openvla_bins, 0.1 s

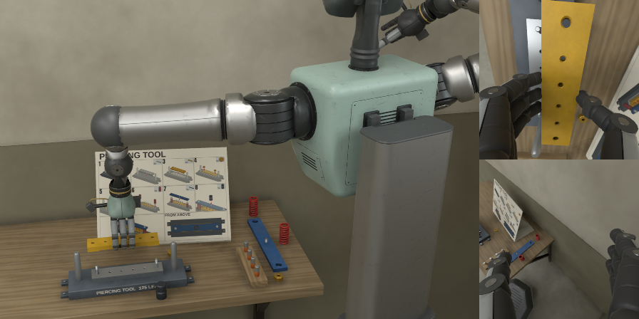R 418 -350 1963, -63 37 68, 51 -47 72, 126, tips 0 -75 145, 23 74 147, 0 74 147, -23 74 147. L -332 227 1897, -2 91 41, -21 -40 89, 42, tips 0 31 144, 23 -29 146, 0 -29 146, -23 -28 147. Base. Camera 1106, 1 -91 -41

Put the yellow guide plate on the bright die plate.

128 128 128 128 128 128 255 128 128 128 128 128 128 128 128 128 128 128 128 131 136 123 128 127 128 55 128 128 128 128 128 128 128 128 128 128 128 128 128 128 128
